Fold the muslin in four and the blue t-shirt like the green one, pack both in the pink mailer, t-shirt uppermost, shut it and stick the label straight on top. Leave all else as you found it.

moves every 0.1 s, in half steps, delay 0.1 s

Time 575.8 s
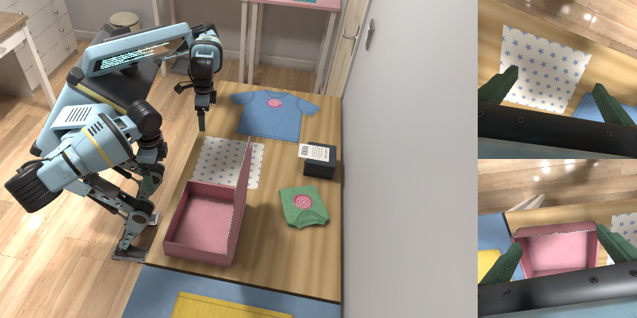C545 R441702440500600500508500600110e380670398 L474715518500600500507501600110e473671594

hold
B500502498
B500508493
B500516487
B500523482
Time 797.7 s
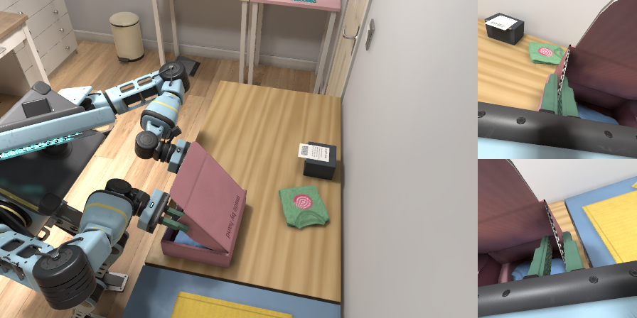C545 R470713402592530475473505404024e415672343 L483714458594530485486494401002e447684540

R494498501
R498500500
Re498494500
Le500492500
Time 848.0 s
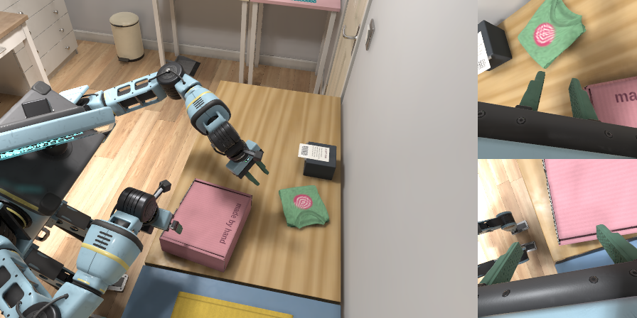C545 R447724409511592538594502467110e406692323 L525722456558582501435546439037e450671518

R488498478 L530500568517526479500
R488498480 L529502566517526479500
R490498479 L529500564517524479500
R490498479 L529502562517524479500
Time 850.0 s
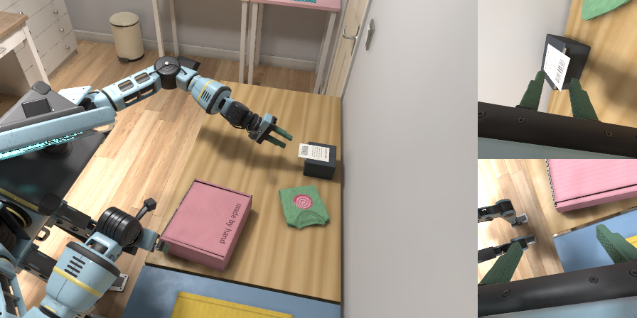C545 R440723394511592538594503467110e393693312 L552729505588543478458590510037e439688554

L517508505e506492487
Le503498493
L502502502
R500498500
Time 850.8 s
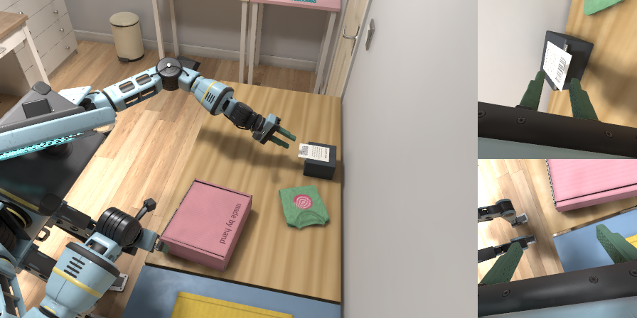C545 R440723393511592538594503467110e393693311 L555731506588543478458590510037e441687551

L510510498
L514514500
L522518500
L528520497
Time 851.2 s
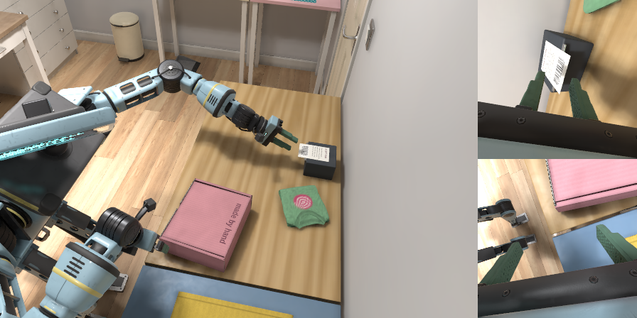C545 R440723393511592538594503467110e393693311 L558733506588543478458590510037e442688549

L530522497
L532520497
L528516495
L521508494
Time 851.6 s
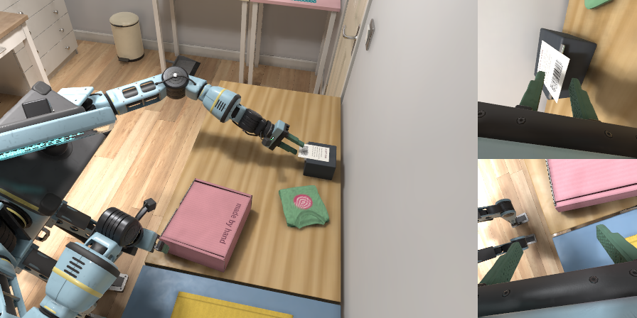C545 R440723393511592538594503467110e393693311 L564738505587543478458590510037e447690542

L514504498
L508502499e505506491
Le504506497
L502502500
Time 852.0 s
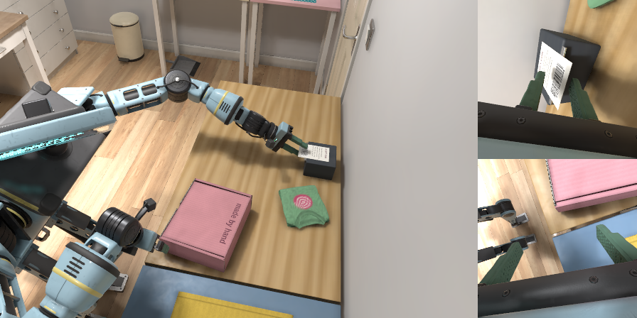C545 R440723393511592538594503467110e393693311 L567739504588543478458590510037e449691538

hold
hold
L500500500500500500492
hold
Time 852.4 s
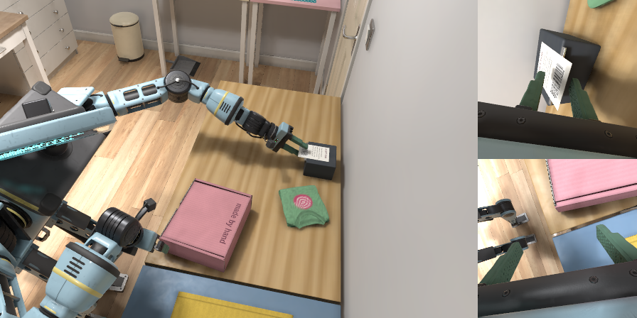C545 R440723393511592538594503467110e393693311 L567739504588543478458590510036e449691538

L500502500500500500492e498504502
Le501510504
L500502502500500500492
L500498500
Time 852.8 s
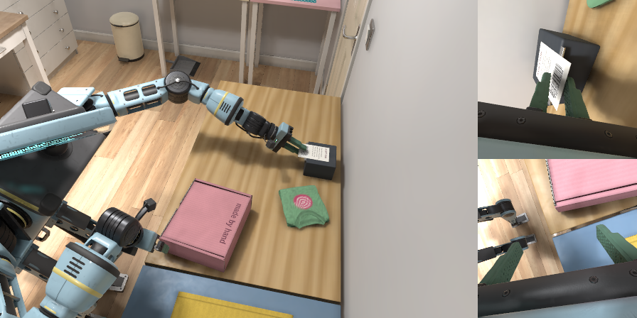C545 R440723393511592538594503467110e393693311 L567739504588543478458590510014e449692538

L500498500500500500495
hold
L500500500500500500497
hold
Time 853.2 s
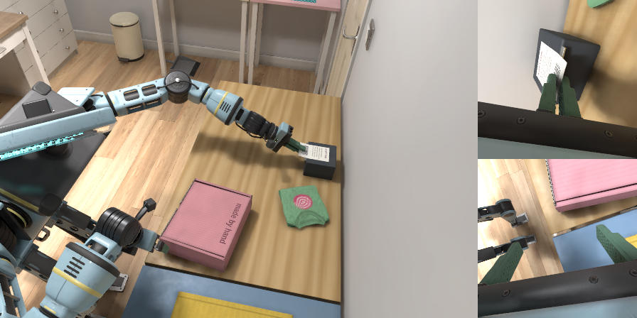C545 R440723393511592538594503467110e393693311 L567739504588543478458590510004e449692538

hold
hold
hold
hold
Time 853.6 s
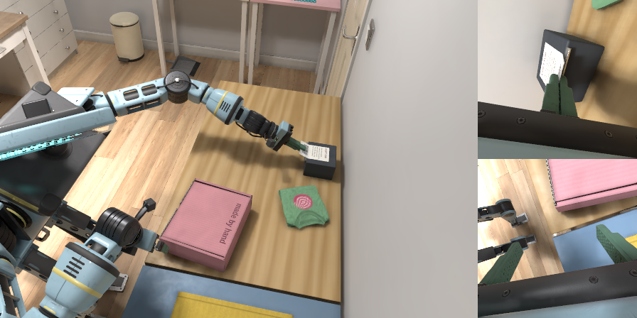C545 R440723393511592538594503467110e393693311 L568737504588542478459591510000e449692538

hold
hold
hold
hold
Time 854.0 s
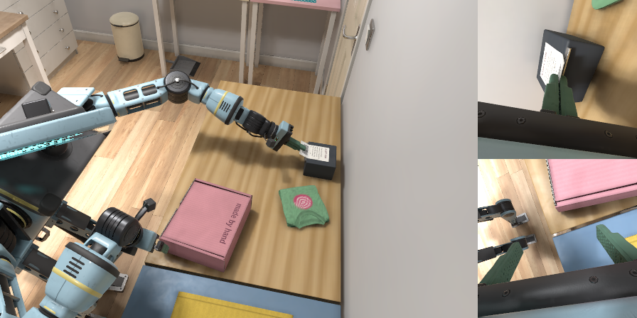C545 R440723393511592538594503467110e393693311 L568737504588542478459591510000e449693538

hold
hold
hold
hold
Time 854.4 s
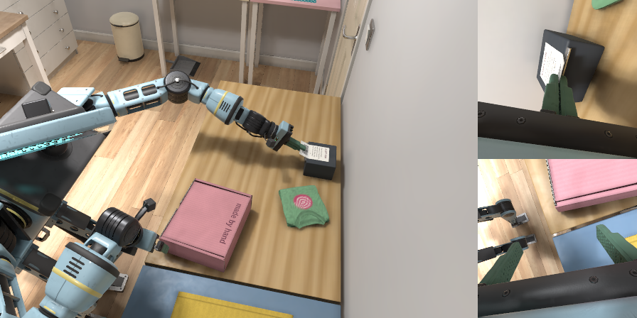C545 R440723393511592538594503467110e393693311 L568737504588542478459591510000e449693538

hold
hold
hold
hold
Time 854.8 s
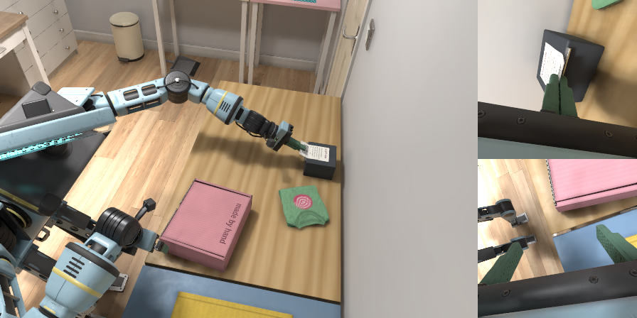C545 R440723393511592538594503467110e393693311 L568737504588542478459591510000e449693538

hold
hold
hold
hold
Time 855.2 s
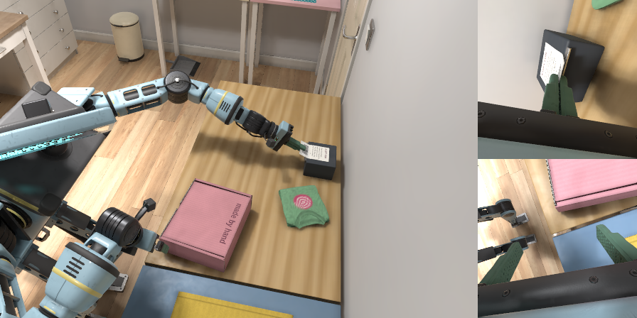C545 R440723393511592538594503467110e393693311 L568737504588542478459591510000e449693538

hold
hold
hold
hold
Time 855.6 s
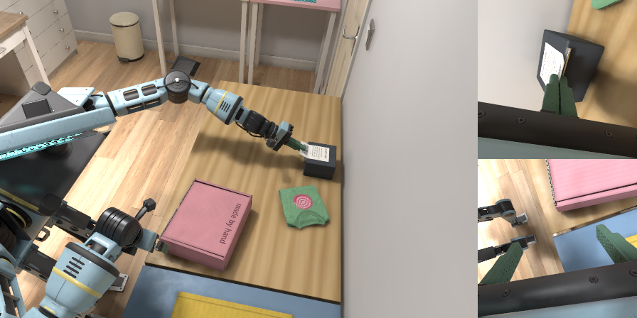C545 R440723393511592538594503467110e393693311 L568737504588542478459591510000e449693538

hold
hold
hold
hold
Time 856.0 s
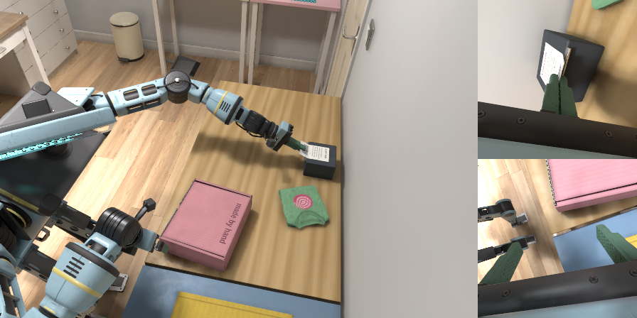C545 R440723393511592538594503467110e393693311 L568737504588542478459591510000e449693538

hold
hold
hold
hold
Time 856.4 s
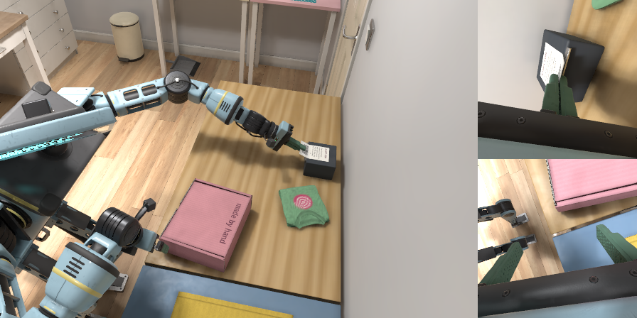C545 R440723393511592538594503467110e393693311 L568737504588542478459591510000e449693538

hold
hold
hold
hold
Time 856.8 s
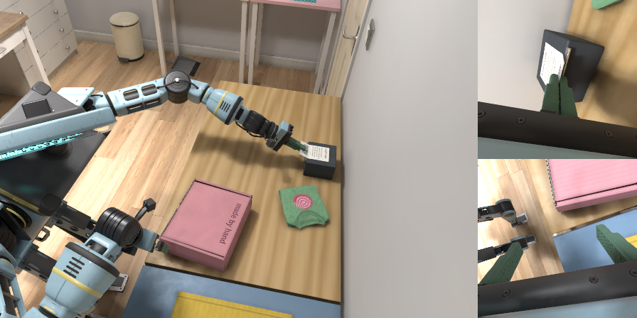C545 R440723393511592538594503467110e393693311 L568737504588542478459591510000e449693538

hold
hold
hold
hold
hold
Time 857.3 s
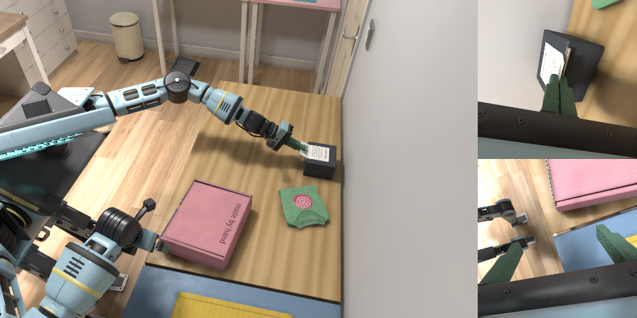C545 R440723393511592538594503467110e393693311 L568737504588542478459591510000e449693538

hold
hold
hold
L496512501
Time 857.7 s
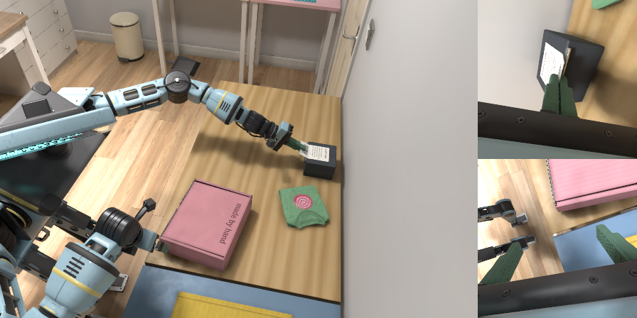C545 R440723393511592538594503467110e393693311 L568737504588542478459591510000e449693538

L496510501503498504500
L496508501
L494504501503498504500
L496500501
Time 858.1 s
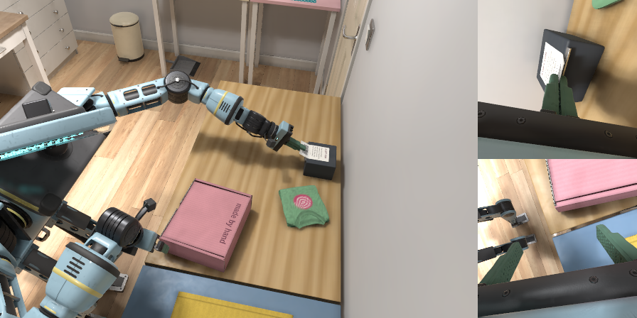C545 R440723393511592538594503467110e393693311 L568737504588542479459591510000e449693539

L496496501501498504500
L498492500501498504500
L502490498e499492496
L504490497500500502500e501498496
